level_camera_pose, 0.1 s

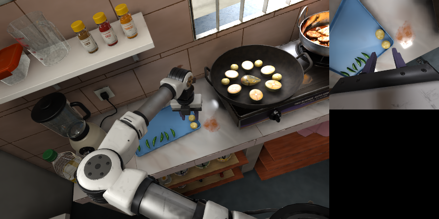R -49 646 432, 1 100 -1, 99 -1 -16, 44. Base. Camera 1382, -19 78 59, 97 24 0
R488662358501600499599499484044 B500500500

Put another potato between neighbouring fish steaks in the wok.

R488666366500600499600500494044
